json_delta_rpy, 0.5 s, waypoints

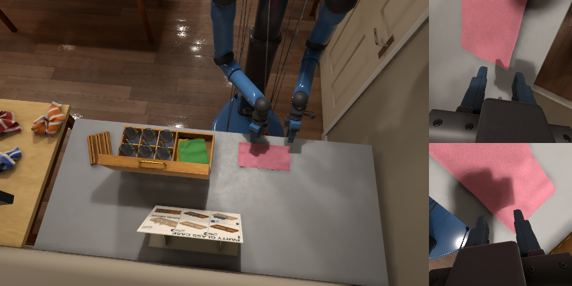R 410 -13 904, 31 -1 -95, 82 -51 27, 39. L 390 165 903, 48 0 -88, -88 -3 -48, 39. Base. Camera 1024 -166 2255, -39 -4 -92, -9 100 0

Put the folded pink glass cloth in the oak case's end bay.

{"right": {"position": {"x": 6.7, "y": 17.4, "z": -7.4}, "rotation": {"roll": 2.5, "pitch": 5.3, "yaw": -18.2}, "grip": 0.46}, "left": {"position": {"x": -4.0, "y": 30.1, "z": 17.9}, "rotation": {"roll": -0.7, "pitch": 1.7, "yaw": 2.3}, "grip": 0.52}, "base": {"forward": -0.4, "left": -0.6, "turn_left": 0.0}}
